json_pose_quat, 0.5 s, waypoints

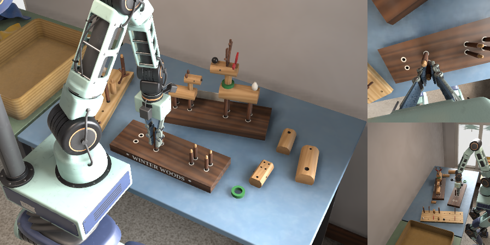R 324 -30 77, -1 1 -100, 1 -100 -1, 12. Base. Camera -602 -708 1208, 63 38 -68, 51 -86 -2
{"arm": {"position": [0.324, -0.030, 0.077], "rotation": [0.003, -1.000, -0.007, 0.004], "gripper": 0.012}, "base": [0.000, 0.000, 0.000]}

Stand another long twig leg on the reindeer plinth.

{"arm": {"position": [0.324, -0.030, 0.067], "rotation": [0.002, -1.000, -0.007, 0.004], "gripper": 0.000}}
